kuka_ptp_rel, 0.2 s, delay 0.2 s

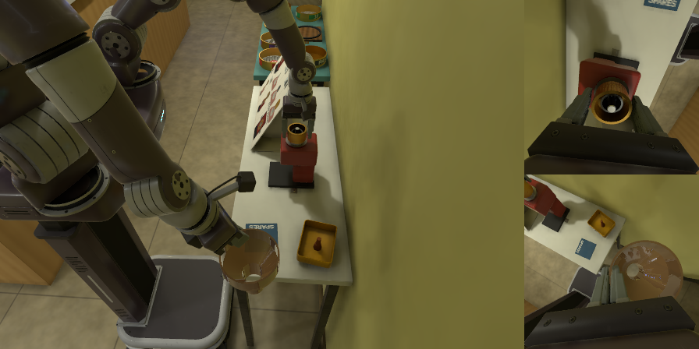R joints 26 -9 51 116 69 25 54, 358 -238 351, 36 27 -90, 58 -81 -1, 6. L joints 6 49 26 79 -1 27 83, 491 238 201, -1 0 -100, -100 2 1, 68. Torso joints 864. Base. Camera 428 -558 862, -4 68 -73, 100 4 -3

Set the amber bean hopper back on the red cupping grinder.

R: GRIP(0.0)
L: PTP_REL {A1 0.01, A2 0.11, A3 -0.14, A4 -0.16, A5 0.14, A6 0.36, A7 0.55}
